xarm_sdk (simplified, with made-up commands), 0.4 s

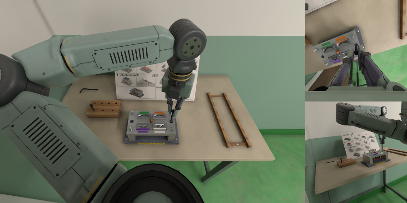R 528 -74 167, 0 -1 -100, -35 -94 1, 10. Base. Head 0 49. Camera 234 0 545, 66 0 -76, 0 -100 0
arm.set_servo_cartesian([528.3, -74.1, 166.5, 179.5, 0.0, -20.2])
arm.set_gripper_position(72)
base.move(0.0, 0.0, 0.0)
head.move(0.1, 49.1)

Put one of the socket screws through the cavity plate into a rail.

arm.set_servo_cartesian([528.6, -73.9, 158.3, 179.4, 0.0, -20.3])
arm.set_gripper_position(49)
base.move(0.1, 0.0, 0.0)
